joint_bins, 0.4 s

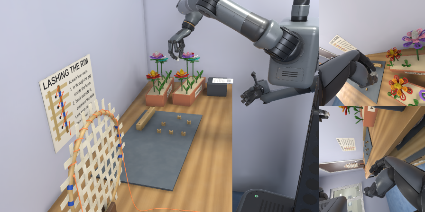R joints -43 15 -10 111 -75 83 -160, 218 -57 941, -34 83 44, 64 55 -53, 50, tips 17 13 124, 27 79 125, 6 80 125, -16 80 121. L joints 118 39 -103 78 -88 96 -72, 578 51 1128, -6 3 -100, -58 -82 0, 13, tips 17 -30 124, 25 -60 125, 6 -59 124, -14 -43 56. Torso joints 683. Base. Camera -25 1328 1491, 45 -79 -41, -88 -47 -5

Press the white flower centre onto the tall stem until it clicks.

128 128 128 128 128 128 128 134 128 128 128 128 128 128 128 128 128 128 128 128 134 79 144 78 127 124 101 0 128 128 128 128 129 128 128 128 128 128 128 128 128 128 128 128
